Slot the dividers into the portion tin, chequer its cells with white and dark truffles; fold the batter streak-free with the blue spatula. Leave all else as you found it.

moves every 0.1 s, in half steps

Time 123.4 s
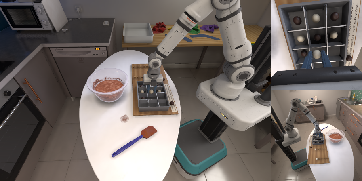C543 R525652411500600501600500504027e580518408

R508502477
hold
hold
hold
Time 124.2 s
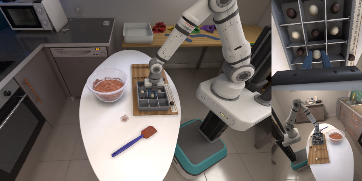C543 R527658409500600500600500505027e577521407

R502540501
R500524500
R500510500
R500504500500500500505
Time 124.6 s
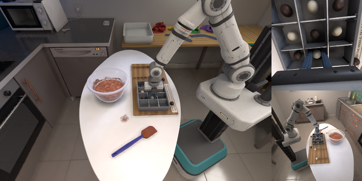C543 R527663409500600500600500504027e573524408

R500500500
hold
hold
R500498500
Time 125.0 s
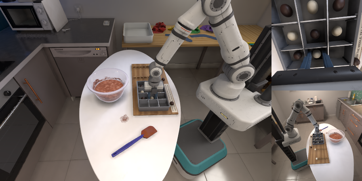C543 R527663409500600500600500505032e573524408

R500486500
R502470501
R504442506
R508426517
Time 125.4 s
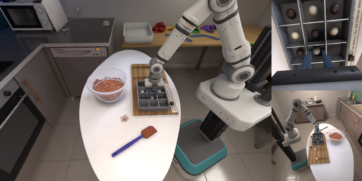C543 R527654409500600500600500505032e577520408

R524442545
R539472574498500499503
R546496593
R549504596
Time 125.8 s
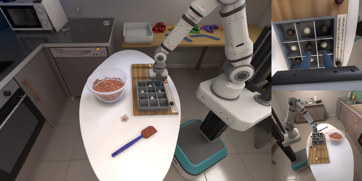C543 R535649425500600499600500504035e587515414

R549508596
R548508595
R548508595
R548508595
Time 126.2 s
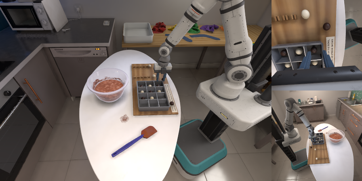C543 R545651444500600499600500505035e591514424

R546508593
R543508585
R533506563
R522502540
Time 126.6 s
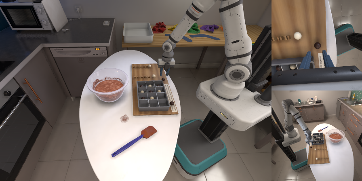C543 R553652460500600499600500505035e594515433

R509500519
hold
hold
hold
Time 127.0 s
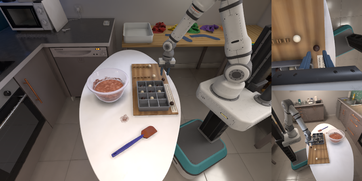C543 R553652461500600500600500505035e594515434

R498514499
R498530499
R497548501
R500556500502502501500
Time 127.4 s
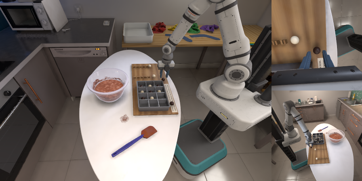C543 R553659461500600500600500505035e590518437

R500548500
R500530500
R500512500
hold
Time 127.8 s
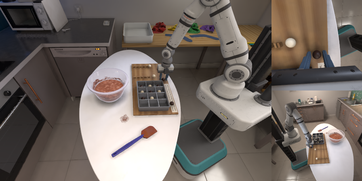C543 R553665461500600500600500504035e586522440

hold
R500498500500500500497
hold
R500500500
R500500500500500500497
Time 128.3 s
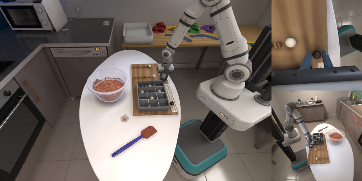C543 R553665461500600500600500504032e586522440

hold
R500500500500500500497
hold
hold
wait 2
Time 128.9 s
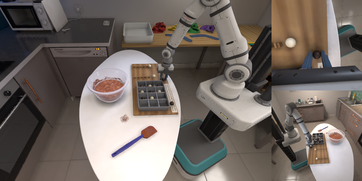C543 R553665461500600500600500504026e586522440

R500484500
R498464499
R499432493
R495414481
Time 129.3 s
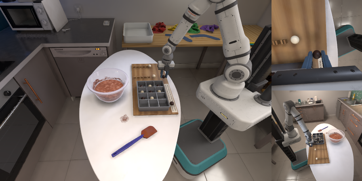C543 R553655460500600500600500504026e590518436

R489434447
R481470410
R475498388
R472506385
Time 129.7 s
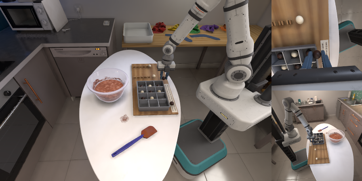C543 R549649442500600501600500504026e595512424

R475508384
R474508386
R475508388
R476508395
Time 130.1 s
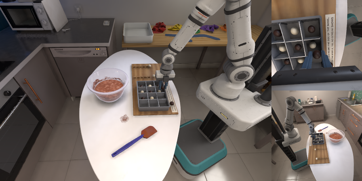C543 R544651419500600501600500504026e591512413

R481508419
R489506447
R494502473
hold
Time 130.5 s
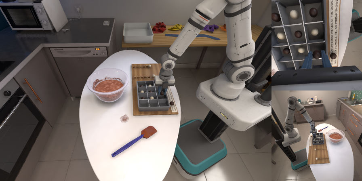C543 R541652409500600500600500504026e589513407

hold
hold
R501514503500498500500
R502528501
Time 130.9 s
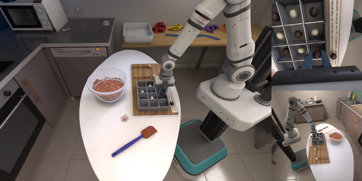C543 R542653409500600500600500505026e588514408

R502544501
R502548501
R502540501
R500526500
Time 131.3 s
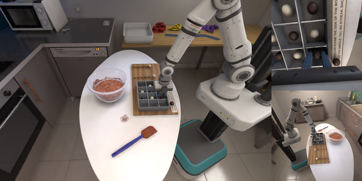C543 R542662409500600500600500505026e580518408

hold
R500502500500500500505
hold
hold
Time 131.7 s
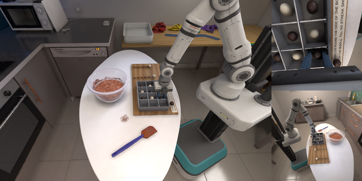C543 R542663409500600500600500505031e579519408

hold
R500498500
R500484500
R499466502
R498438510500498500500
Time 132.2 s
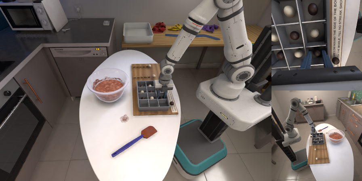C543 R542658410500600500600500505031e582517408

R498424523500494500504
R494444554498480499500
R491478584498468499500
R489500604501460498500
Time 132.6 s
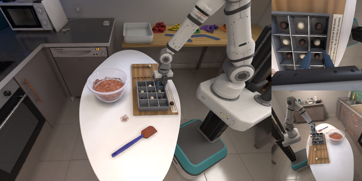C543 R540649422500600499598500521035e590513413

R489506609500460500500
R491506610500460500500
R489508613500460500500
R487508613502458501500
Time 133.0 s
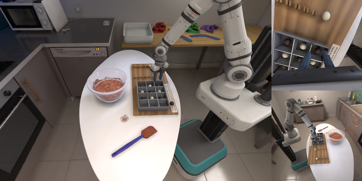C543 R538650445500600499588500548035e588516424

R488508611502458501500
R490508607502460501500
R490508603500462500500
R493506580500470500500
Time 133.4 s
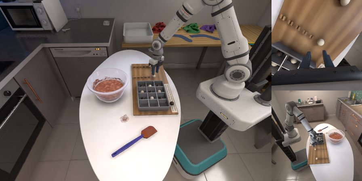C543 R536652467500600499571500570035e586520436

R494504552502480501500
R498500523
hold
hold
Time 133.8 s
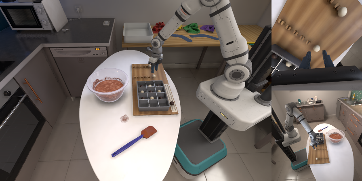C543 R536652472500600500567500574035e585522439

hold
hold
R500500500
R500508500
R500522500
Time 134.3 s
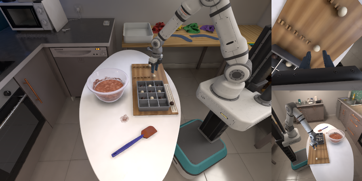C543 R536652471500600500567500574035e585522439

R500538500
R500554500
R503554499
R501538498
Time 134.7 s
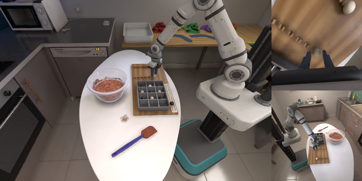C543 R536662471500600500567500574035e580527443

R500518500500500500500
hold
hold
R500500500500500500497
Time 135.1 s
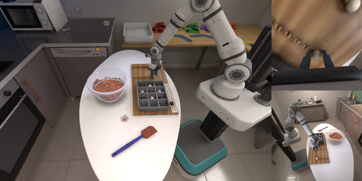C543 R536665471500600500567500574035e579529443

hold
hold
hold
R500498500500500500497
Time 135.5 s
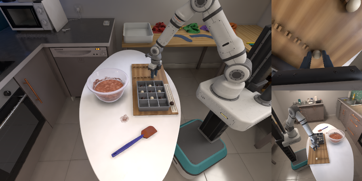C543 R536665471500600500567500574029e579529444

hold
R500500500500500500497
hold
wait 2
R500484500
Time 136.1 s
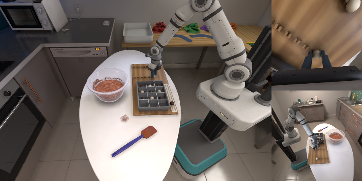C543 R536665471500600500567500574026e579529443

R501464498
R501432494
R502416481500498500500
R504434447500486500500
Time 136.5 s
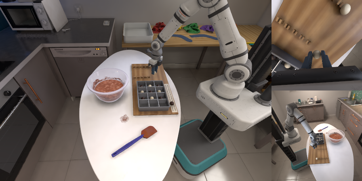C543 R536653470500600500567500574026e585522438

R508468412500472500500
R510494388498464499500
R510502384498464499500
R511506382500466500500
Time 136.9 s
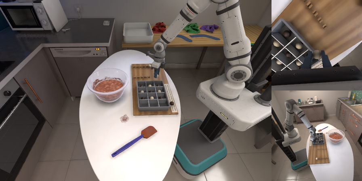C543 R538649449500600500549500587026e588516427

R511506382500466500500
R511504382498466499500
R511504382498466499500
R511506382498466499500
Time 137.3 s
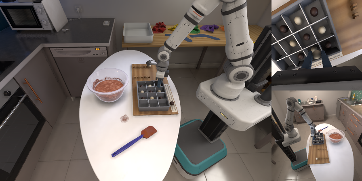C543 R540650425501600500527500596026e589514415

R509504381500464500500
R509504386498466499500
R510504393497468501500
R508504418497476501500
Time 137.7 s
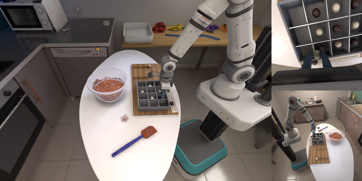C543 R542651402501600500503500600026e589513404

R505502445498484499500
R501502474
hold
R498500499499500502500
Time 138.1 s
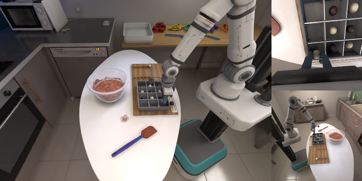C543 R542652394501600500495500600026e589513400

hold
R500500500500500500500
hold
R502512501
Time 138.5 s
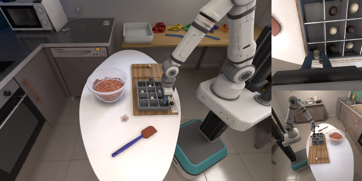C543 R542652394501600500495500600026e589513400

R502526501
R502542501
R499550502
R502542501
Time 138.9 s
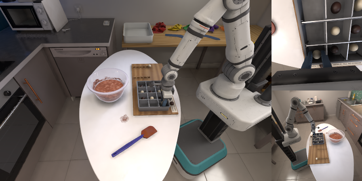C543 R543659394501600500495500600026e582517399

R500526500
R500510500
R500502500500500500505
hold
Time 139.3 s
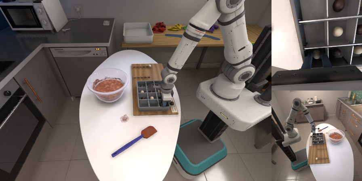C543 R543663394501600500495500600029e579519399

hold
R500500500
R500498500
R500486500
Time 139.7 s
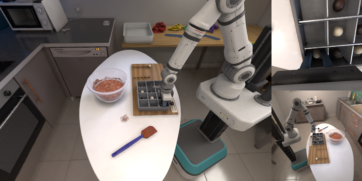C543 R543662394501600500495500600031e579519399

R502466501
R509440504
R523428508500500500504
R554454517
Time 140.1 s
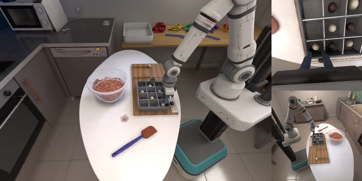C543 R546651395500600500495500600031e590513400

R576492525
R569512522500500500500
R546510514
R523506508
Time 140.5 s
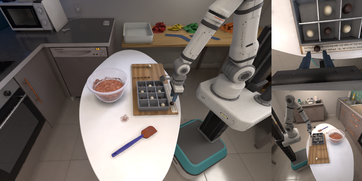C543 R558652399500600500495500600035e597510403

R507502503
hold
hold
R500514500
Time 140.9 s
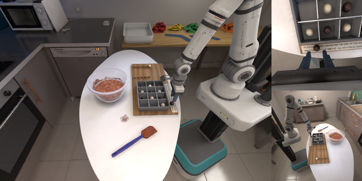C543 R558652399500600500495500600035e597509403

R500530500
R498548499
R499556497
R501548498
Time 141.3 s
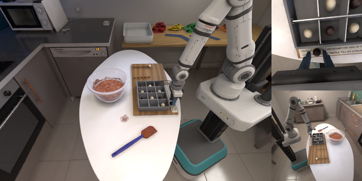C543 R558662399501600500495500600035e587514402

R500530500
hold
R502502501
R500500500
R500500500500500500497
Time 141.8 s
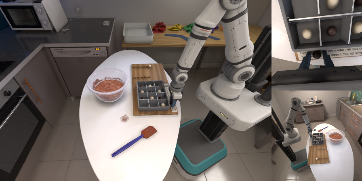C543 R558665399500600500495500600035e583517401

R500500500500500500496
hold
R500500500500500500497
hold
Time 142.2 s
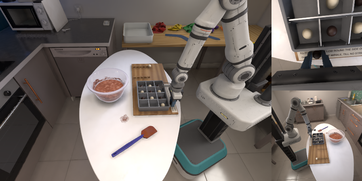C543 R558665399500600500495500600028e583517401

R500500500500500500497
hold
hold
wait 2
R500486500
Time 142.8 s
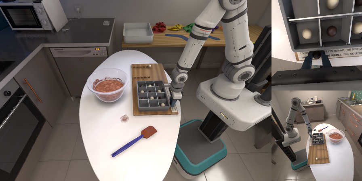C543 R558665399500600500495500600026e583517401

R500470500
R500444500
R494428499
R466434494
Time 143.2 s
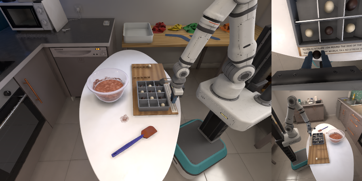C543 R558655399500600500495500600026e594511402

R436456487
R411484483
R404502484
R407510483
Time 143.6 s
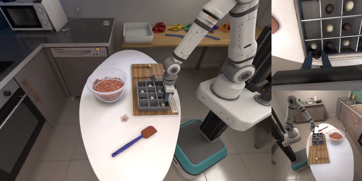C543 R542650396501600500495500600026e591513401

R413510484
R436508487
R459506493
R482502496
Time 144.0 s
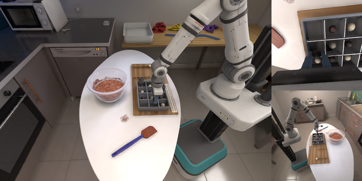C543 R528652394501600500496500600026e582518400

hold
hold
hold
R501512503
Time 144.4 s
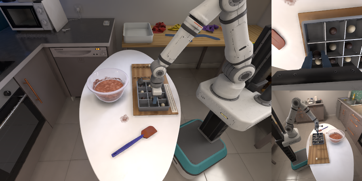C543 R527652393500600500495500600026e581518400

R501526503501500503500
R501544503
R500550500
R502542501
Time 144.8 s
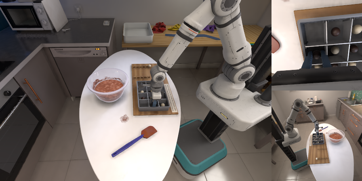C543 R527661394499600500495500600026e576522399

R500526500
hold
R500502500500500500505
R500500500
